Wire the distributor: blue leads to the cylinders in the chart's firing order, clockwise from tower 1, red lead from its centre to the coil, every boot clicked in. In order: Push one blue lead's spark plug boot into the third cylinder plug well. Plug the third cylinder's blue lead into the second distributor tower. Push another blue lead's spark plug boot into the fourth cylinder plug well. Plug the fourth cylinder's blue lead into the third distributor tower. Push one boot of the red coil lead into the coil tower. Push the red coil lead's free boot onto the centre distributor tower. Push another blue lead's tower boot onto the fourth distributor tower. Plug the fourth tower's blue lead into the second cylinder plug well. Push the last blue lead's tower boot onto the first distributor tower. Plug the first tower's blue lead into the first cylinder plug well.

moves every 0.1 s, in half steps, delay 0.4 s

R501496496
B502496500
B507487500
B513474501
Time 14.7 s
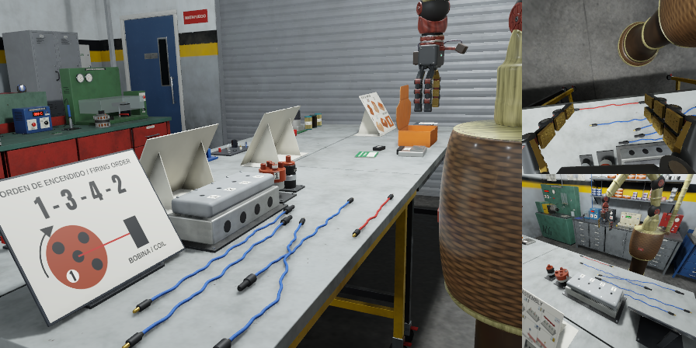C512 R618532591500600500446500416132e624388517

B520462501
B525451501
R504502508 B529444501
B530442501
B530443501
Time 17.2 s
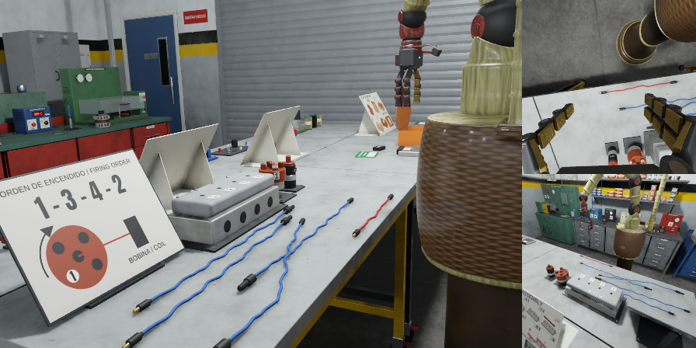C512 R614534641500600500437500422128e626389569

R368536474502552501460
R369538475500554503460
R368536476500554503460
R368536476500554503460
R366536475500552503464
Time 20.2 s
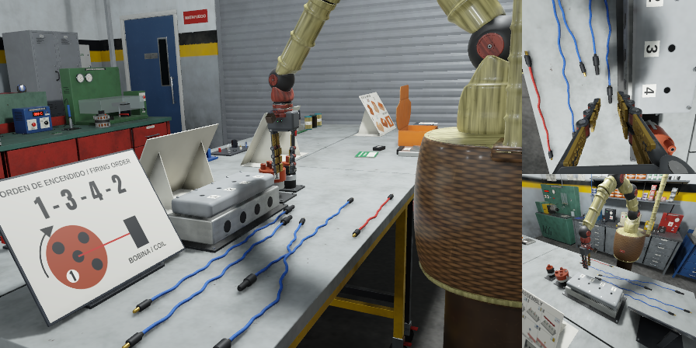C512 R515579625500600500412500547035e569432576

R501532498e495546503
R502536497e493548505
R501532498e495546503
R501534498e495546503
R501534498e493548505
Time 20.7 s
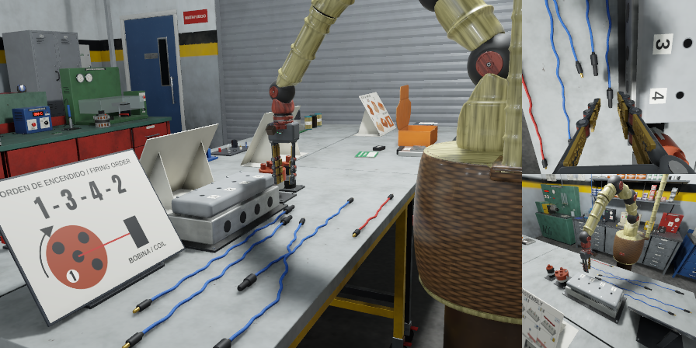C512 R515588625500600500412500547035e569441576

R501530498e493544505
R501520498e499538502
hold
hold
hold
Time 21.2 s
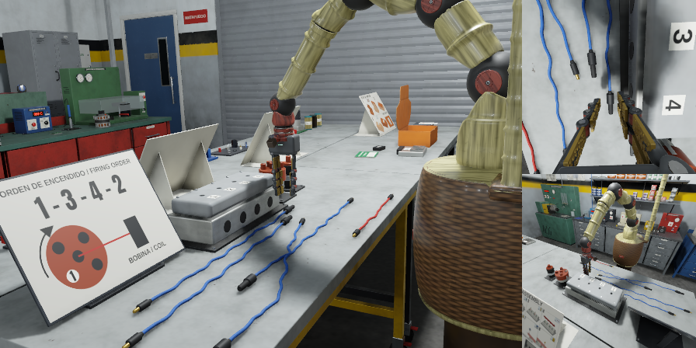C512 R515597625500600500412500547035e568451576

hold
hold
R502510501
R502524501
R502544504
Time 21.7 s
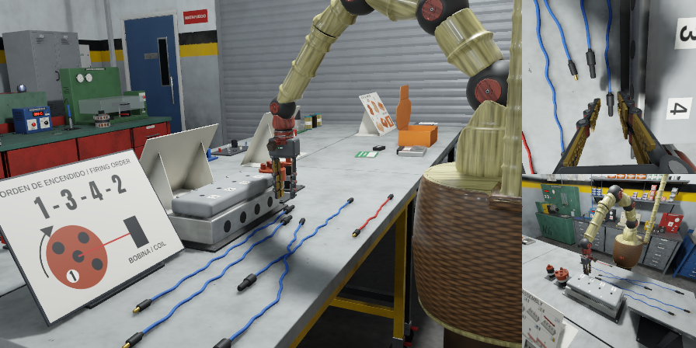C512 R515598625500600500412500547035e569452576

R501554506
R499550504
R502538501
R501522498
R502512497
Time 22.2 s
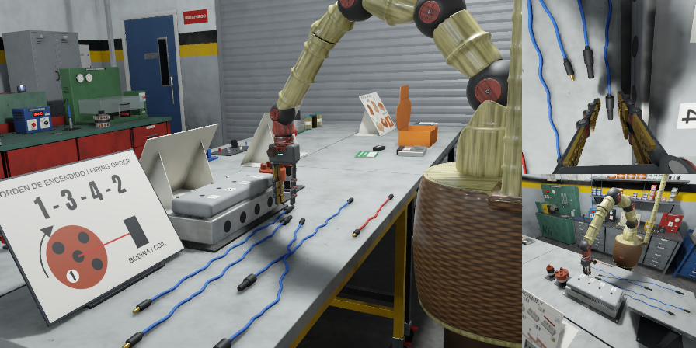C512 R515606626501600500412501547035e567458578

R501504498
hold
hold
R501502498500500500490
R501502498500500500490
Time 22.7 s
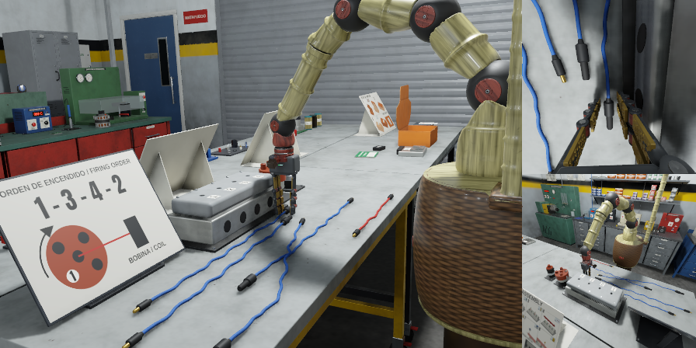C512 R515612626500600500412500547034e565462580

R501502498500500500490
hold
hold
R501502498500500500467
hold
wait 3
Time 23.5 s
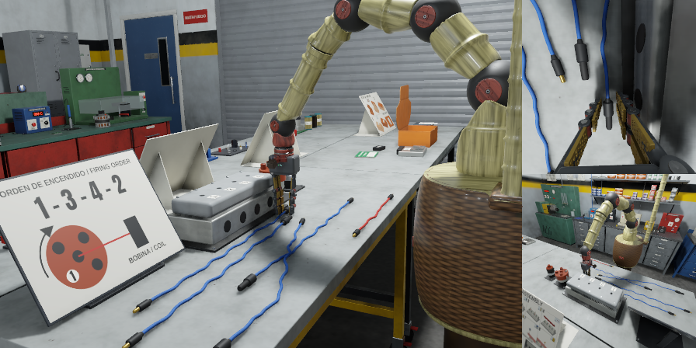C512 R515612627500600500412500547025e565462580

hold
R505492497
R504480498499500502500
R498460499495502503500
R493438499489508507500
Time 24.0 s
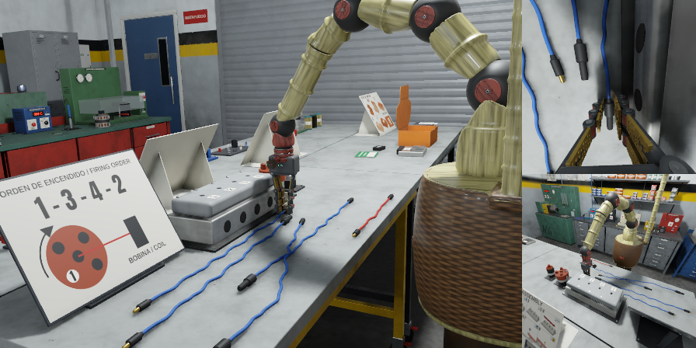C512 R515612627500600500412500547018e565462580

R485420496476518514500
R477406494464526523500
R469396493455532533500
R464394494448538543500
R461394492447542550500
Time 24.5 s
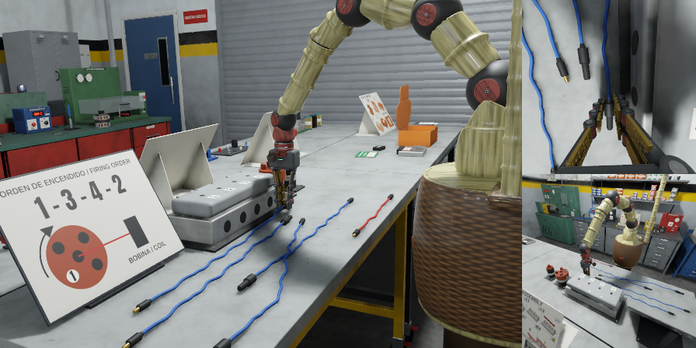C512 R514604626497600496413500550018e569456580

R459400490448542556500
R459414488453542559500
R459430488459544562500
R460450486462544564500
R458462485468544566500
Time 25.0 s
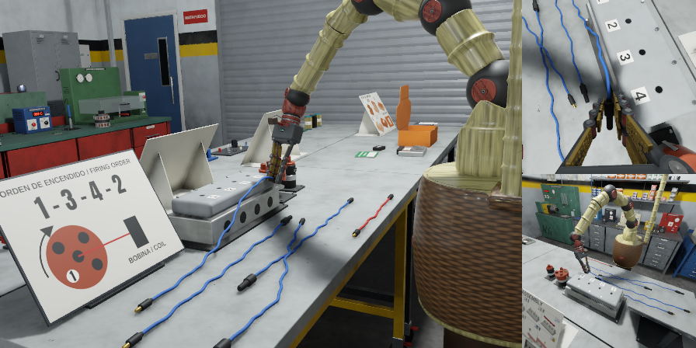C512 R506580624461585465433499574018e582451586

R458474485472542567500
R456480485479542565500
R450490486486536556500
R443500485491528544500
R440510485495518529500
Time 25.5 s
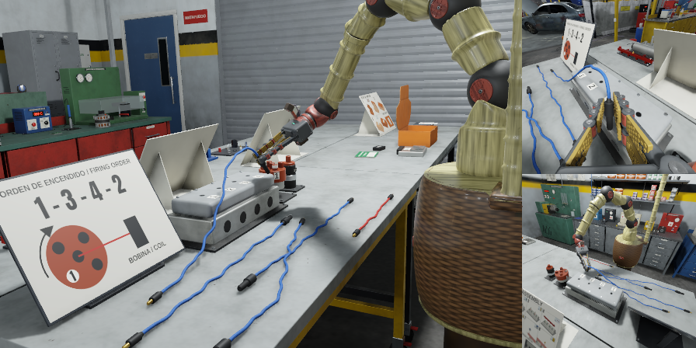C512 R495566622414539467464499593018e588457590

R444516486498510516500
R456512491
R472508493
R488502496
R498500496
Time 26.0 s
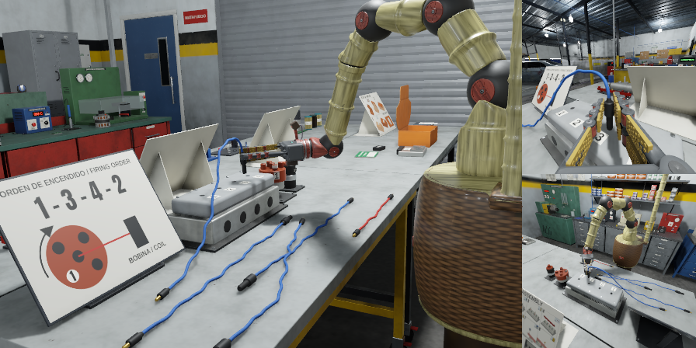C512 R480567619401501487487500599018e578472590

hold
hold
hold
hold
hold
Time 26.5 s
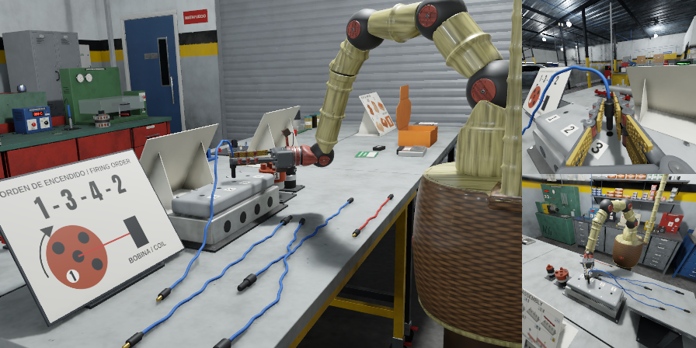C512 R476568618401501488488499599018e575474589

R501492496
hold
hold
R502496497499500502500
hold
hold
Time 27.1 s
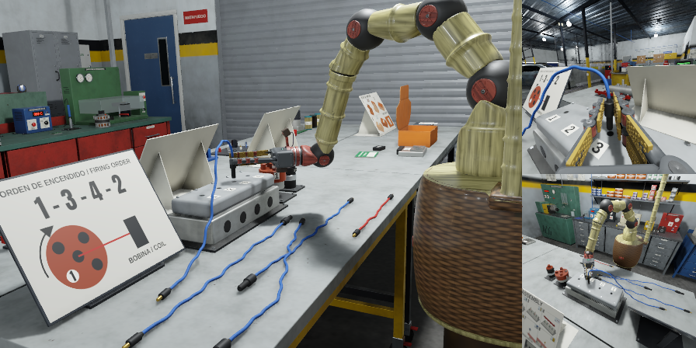C512 R476568618401501488488499599018e575474589

R503498500
R506502499
R506506499
R503508500
R501508498
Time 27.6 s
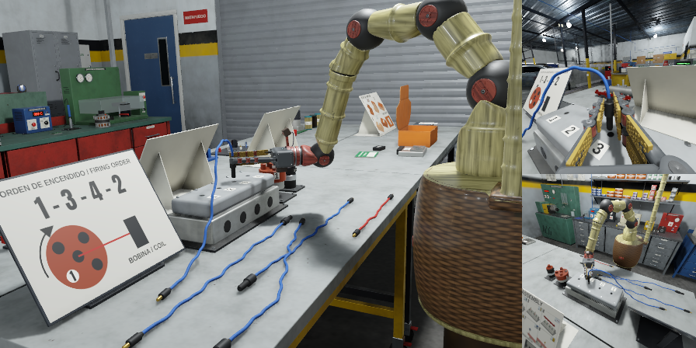C512 R477568618401500488488500599018e575474589

R501508498
R502508497
R502508497
R501508498
R500510497
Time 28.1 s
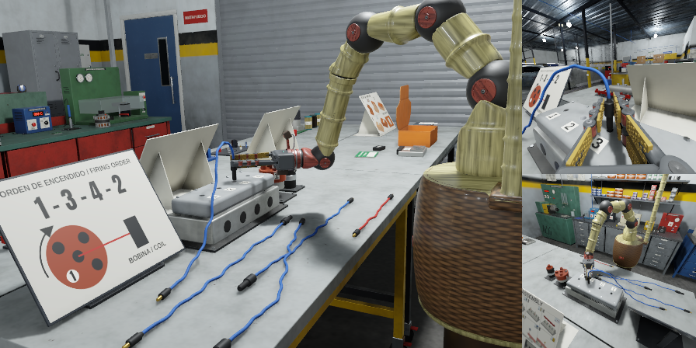C512 R477571618401500488488500599018e575477590

R502512497
R502510497
R502508497
R502508497
R502512497
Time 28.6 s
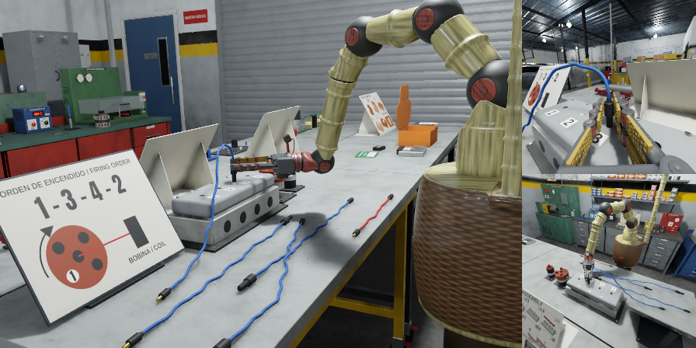C512 R477574618401499488488500599018e574479591

R502516497
R502514497
R502514497
R502518497
R502520497
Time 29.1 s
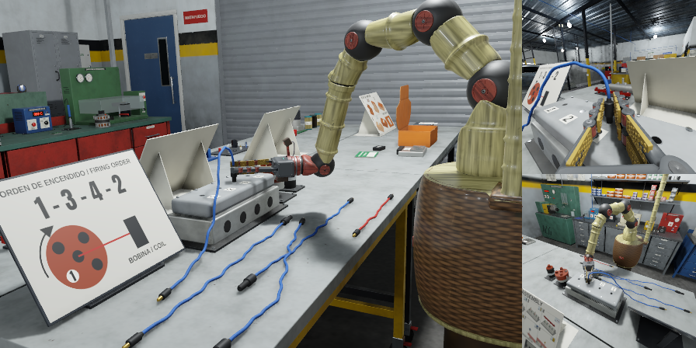C512 R477576618401499488488500599018e574482591

R502524497
R502524497
R502522497
R502520497
R502522497
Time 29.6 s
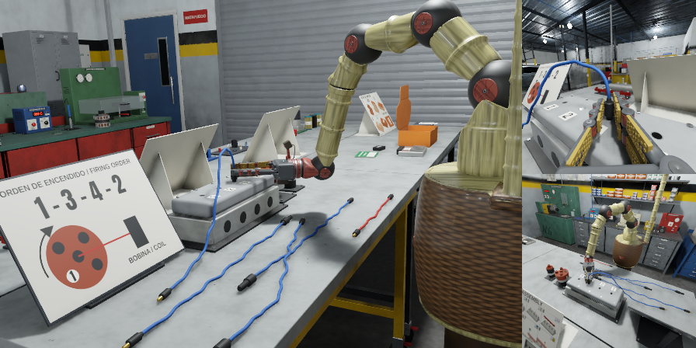C512 R477579618401499488488500599018e573485592

R502526497
R502528497
R500498500500500497500
R501498498
hold
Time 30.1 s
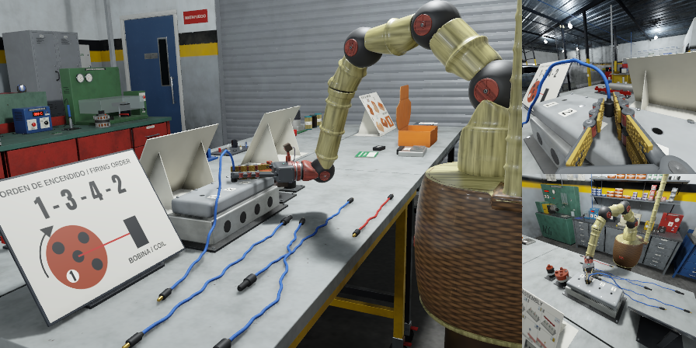C512 R477580618401498487487499599018e573487593

hold
hold
hold
R504496498500502497500
R504494498
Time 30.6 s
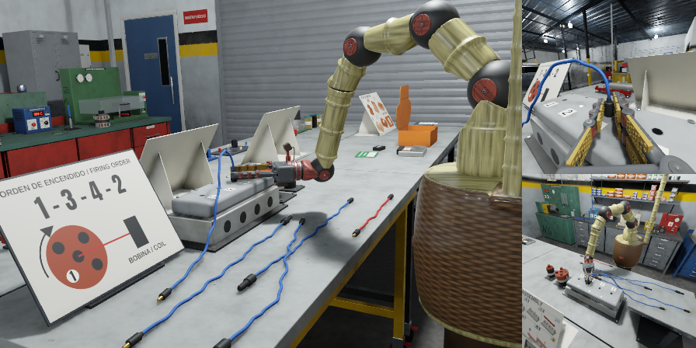C512 R477580618401499487487500599018e573485592

R504492498
hold
hold
R504496498498500499512
hold
R504498498
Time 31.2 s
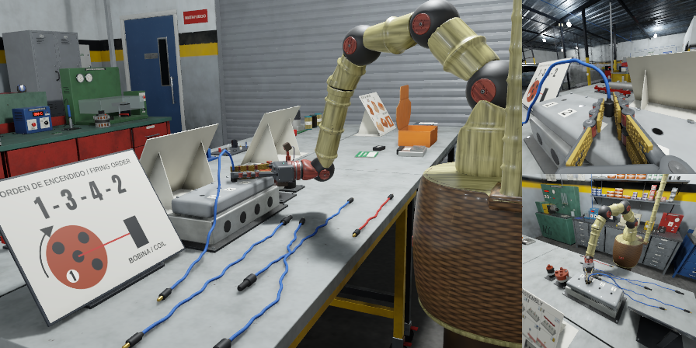C512 R477580618401499488488500599018e573484592

hold
R511496499
R518496499
R536494503
R553492501501496498500
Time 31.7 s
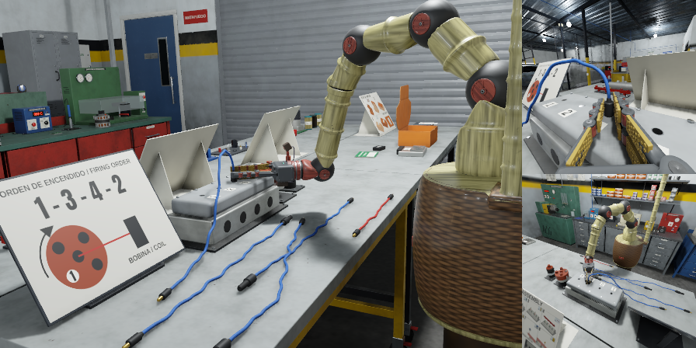C512 R477580618401499488488500599020e573484592

R562488490502488491500
R556482471504476485500
R536482442508460473500
R513484416513446462500
R488484393521434455500
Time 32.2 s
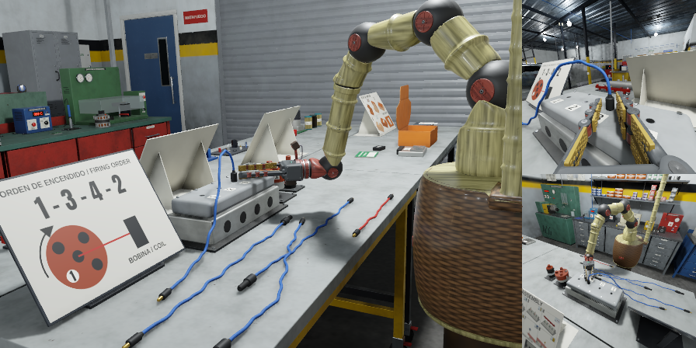C512 R486579618401502485485500599030e579481594

R475486380527426453500
R470488377536422455500
R470486377541422458500
R471486372546424465500
R470486371549424470500
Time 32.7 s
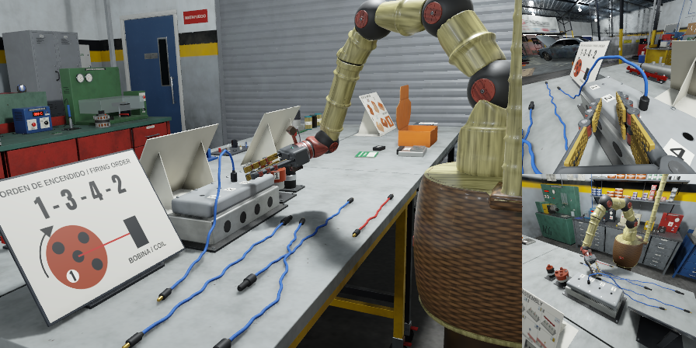C512 R488576594428539443438500578030e578464588

R470486371552422477500
R470488371552422483500
R466494379549418493500
R465500387543412501500
R463508402532406505500
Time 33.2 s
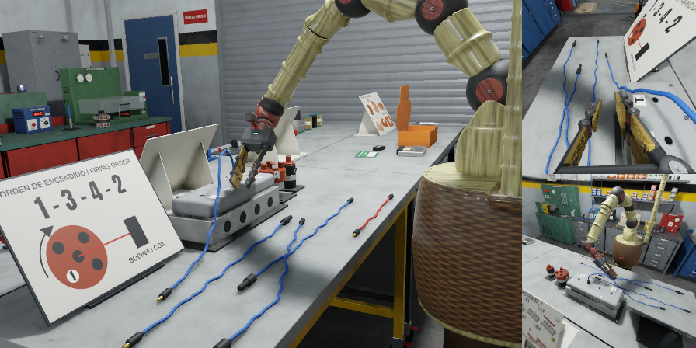C512 R481574564484577438403500524030e561452566

R460512412522404507500
R461516418515400510500
R460516419513398513500
R461516418512398514500
R461516418509400517500
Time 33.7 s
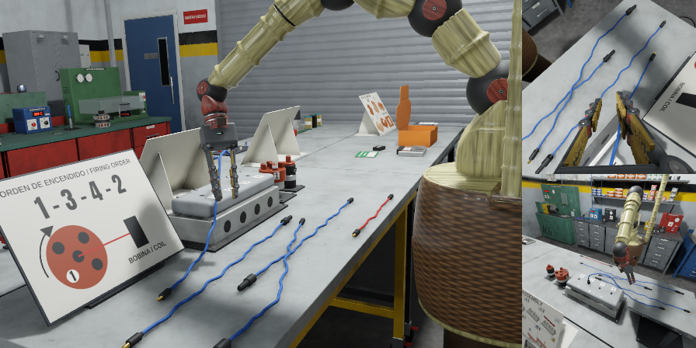C512 R471576538520592468414500449030e546454541

R462518419506400518500
R464520420503398518500
R463520422498398519500
R463518422495398519500
R463518424493400518500
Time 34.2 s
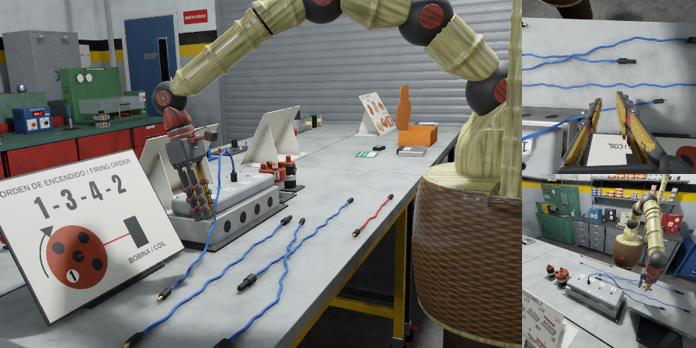C512 R461581520524597494477500403030e537461520

R463518424492400517500
R465524429489404514500
R467530433487410513500
R474538449488428508500
R482540462489448507500
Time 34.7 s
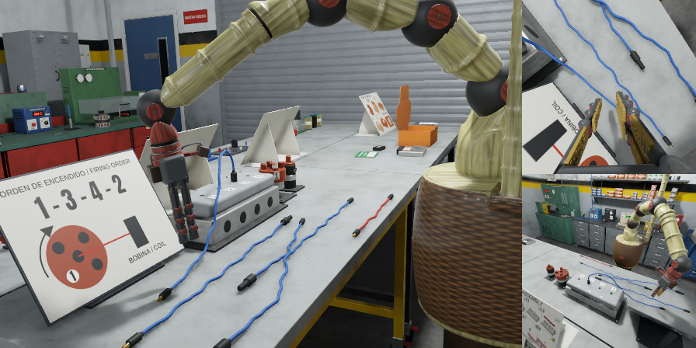C512 R451586500509599507561500421030e536464506

R491538480492472504500
R498530493496488502500
R503514500
hold
R504496501
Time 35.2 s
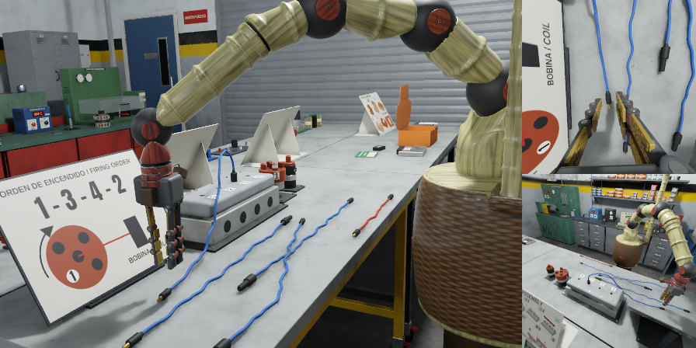C512 R444596488501600501594499466030e533471501

hold
hold
hold
hold
R505494504
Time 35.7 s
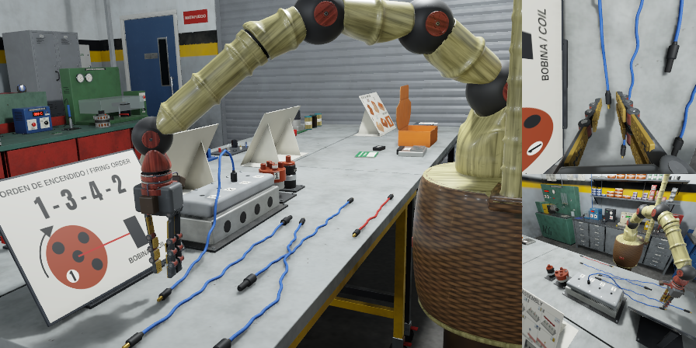C512 R444599487501600500594500467030e533472501

hold
hold
hold
R503508500
R503522500500498503500
R504540501
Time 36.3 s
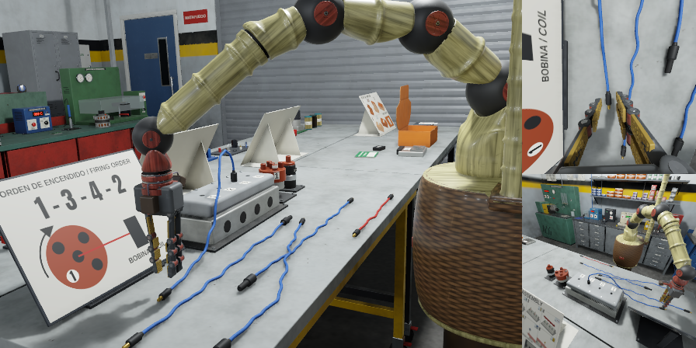C512 R444599488501600500594500467030e533472502

R502550501499498502500
R502546501
R502534501
R504518501
R504510501
hold
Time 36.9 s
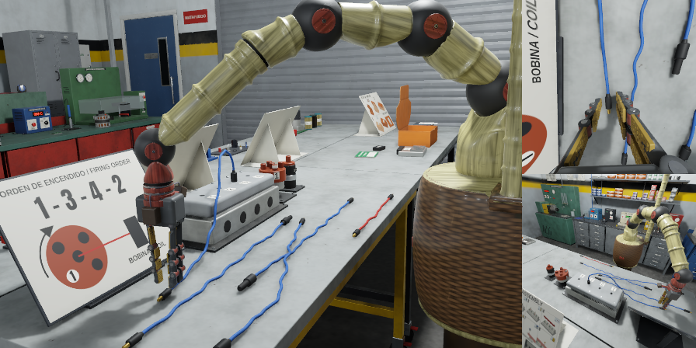C512 R444608488500600500595500468030e531479501

hold
R503498500500500500490
R503498500500500500490
R503498500500500500490
hold
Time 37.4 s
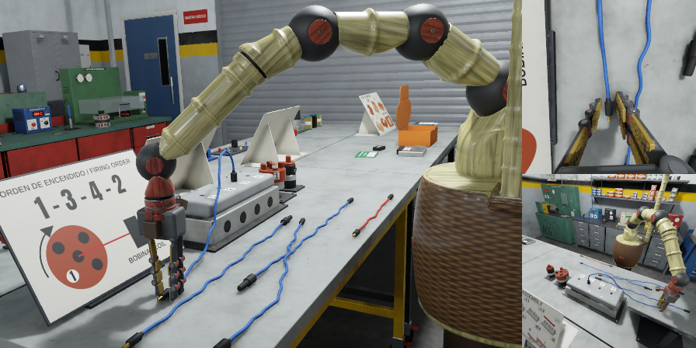C512 R444612488500600500595500468030e530481501

hold
R504498501500500500476
hold
hold
hold
hold
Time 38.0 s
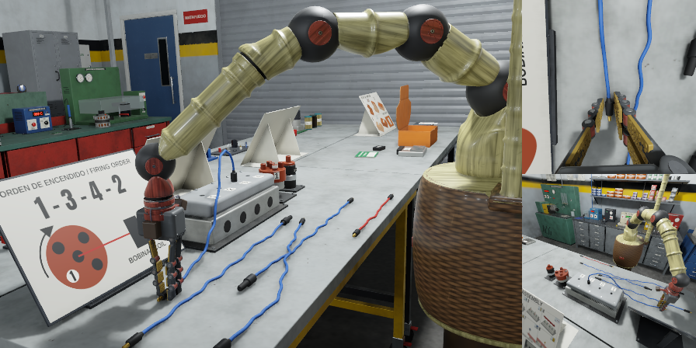C512 R444612488500600500595500468019e530481501

R506494502
R506494502497500500500
R504494501
hold
hold
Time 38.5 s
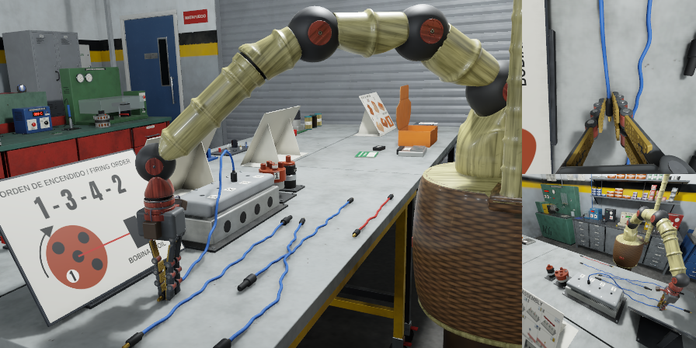C512 R444612488500600500595500468013e530481501

R503486500
R504476501502500501500
R510458510502504501500
R521444522500510500500
R535428543500520500500
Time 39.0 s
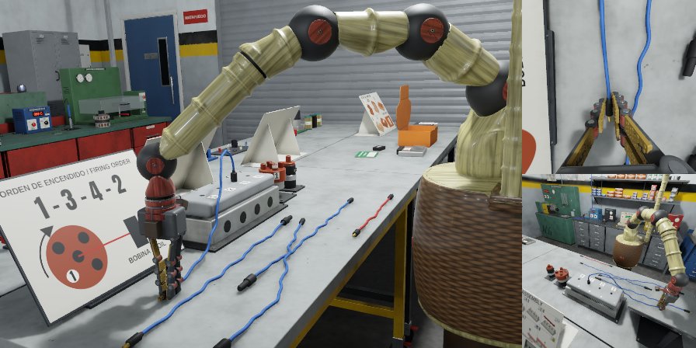C512 R444612488500600499595500468013e530480502

R550424563500528500500
R563424581501538498500
R573426591500544497500
R575426595500546497500
R576426597501546496500
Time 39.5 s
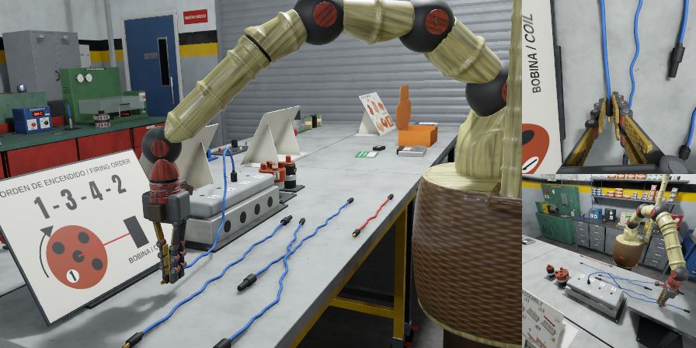C512 R449600494499600499591501459013e537466506

R576426597502546497500
R576428597502546497500
R578428598501546498500
R577426600500548497500
R577426600500548497500
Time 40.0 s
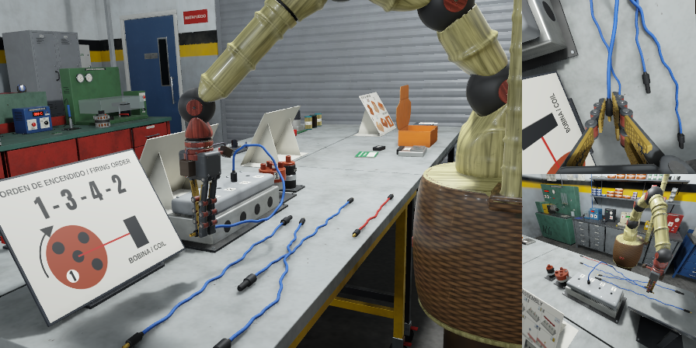C512 R468581519499600499567501426013e552445518

R575426598501548496500
R576428597502546497500
R576426597502546497500
R578426598501546498500
R577426600500548497500
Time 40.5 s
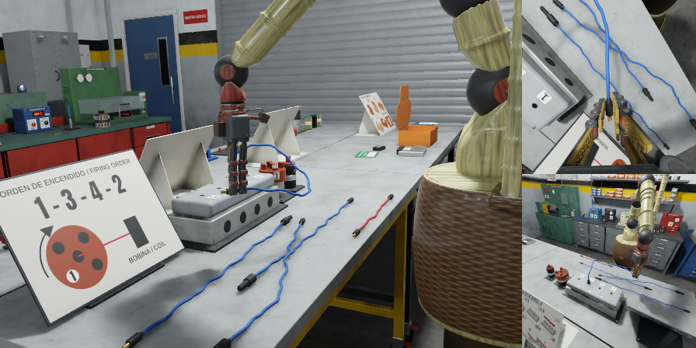C512 R487563543499600499532500405013e570430528

R577428600500548497500
R575428598501548496500
R574430597501550496500
R571436597501552493500
R564452597497562488500
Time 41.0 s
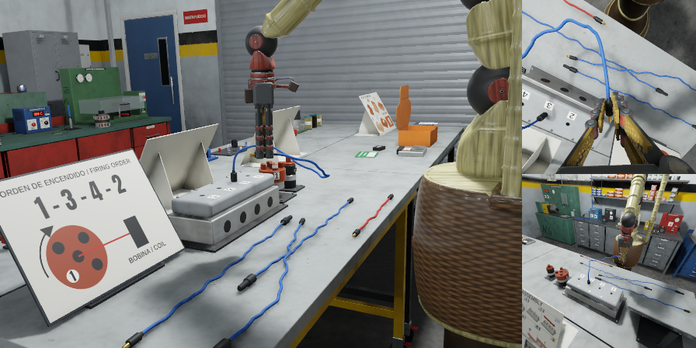C512 R505546567499600499492499400013e588420534

R555470595491572483500
R543490593485584478500
R539504592480590477500
R537512591473596479500
R539512590470596483500
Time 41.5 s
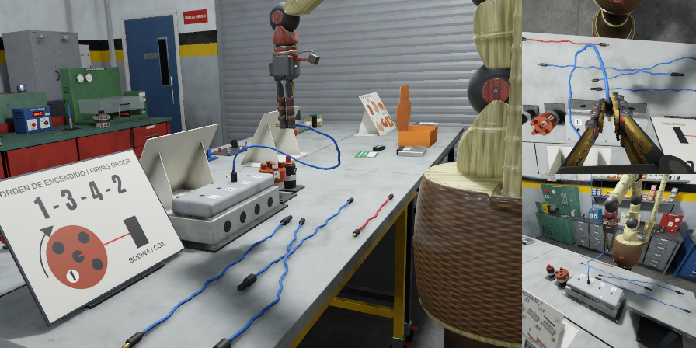C512 R521533590505600496445499416013e595417540

R541512589467598489500
R543514588465598495500
R540516588465596503500
R534518589464592507500
R517524591462586516500
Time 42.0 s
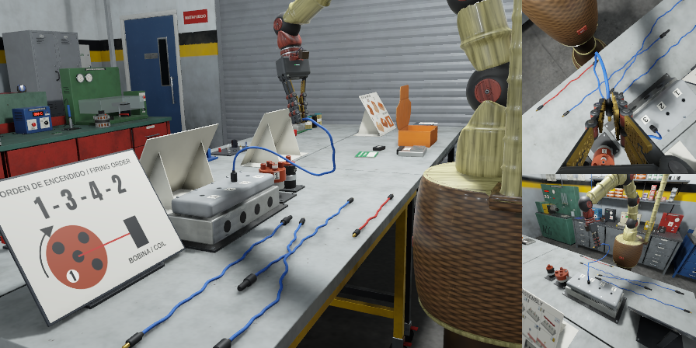C512 R530536613506594467402500482013e590427564

R496534594458578523500
R470546599455568533500
R452554602455562541500
R442560605459558549500
R439558605464556555500
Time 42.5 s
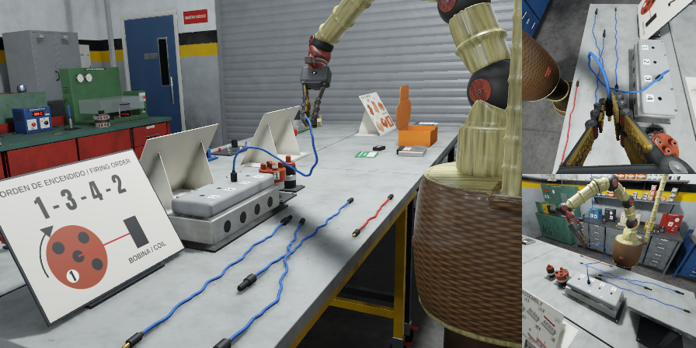C512 R536540633469580448414500550013e600440587

R437558601468556559500
R435558594474554558500
R430558575482548552500
R425554555488540541500
R426544528493526528500
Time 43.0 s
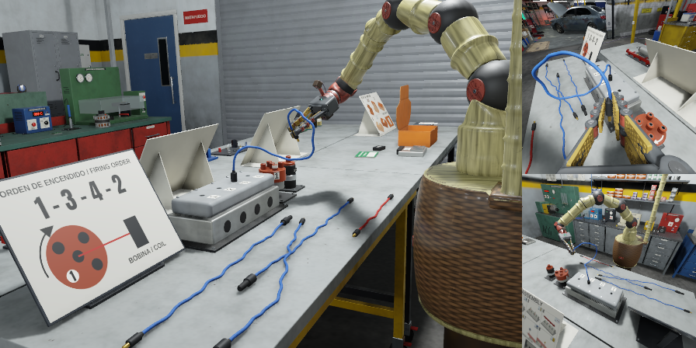C512 R524554660421539452448500586013e605471611

R432532505498516516500
R449520493
R466510488
R483502492
hold
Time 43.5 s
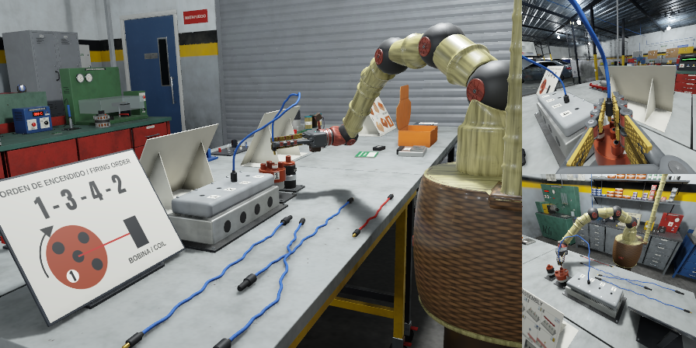C512 R506569676402501478478500598013e599497617

hold
R499498494
hold
hold
hold
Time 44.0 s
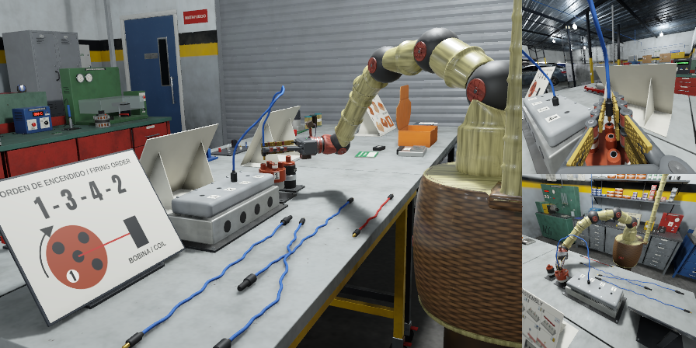C512 R501570675402500480480500598013e596498616

R498496493
R499496492
R499496492
hold
hold
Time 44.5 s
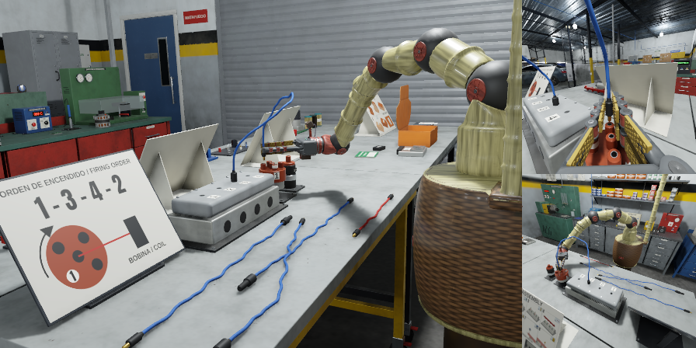C512 R501571675402501479479500598013e596498616

hold
hold
hold
hold
hold
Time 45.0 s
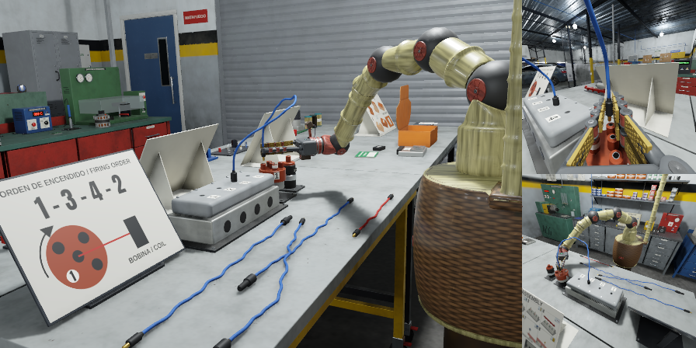C512 R501571674402501479479500598013e596498616

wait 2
R500496497
R498500499
R498504499498500499500
R500508497
R500508497
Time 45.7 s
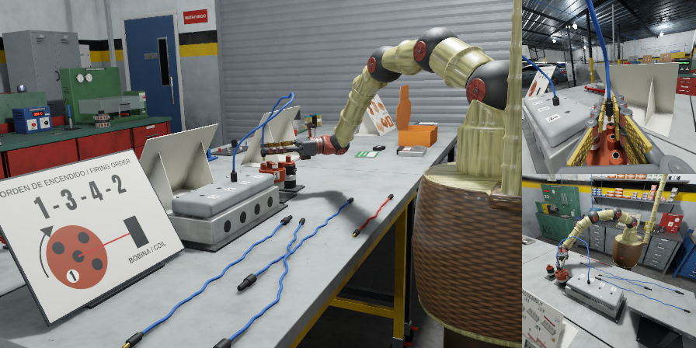C512 R501571674402501479479500598013e596498616

R501508496
R501506496
R501506496
R501508496
R502512497501500498500
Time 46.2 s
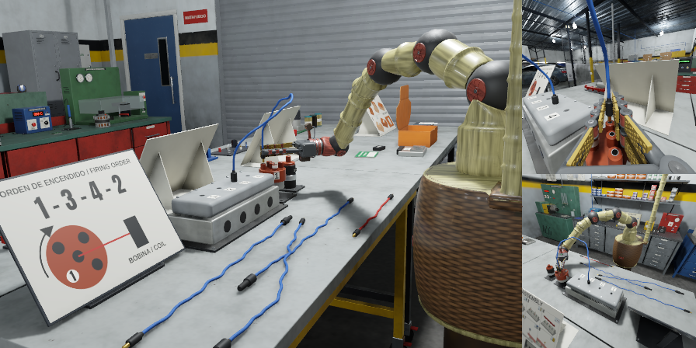C512 R500573675402501479479500598013e596501616

R504512495
R504514495
R502514497
R502518497
R501522496
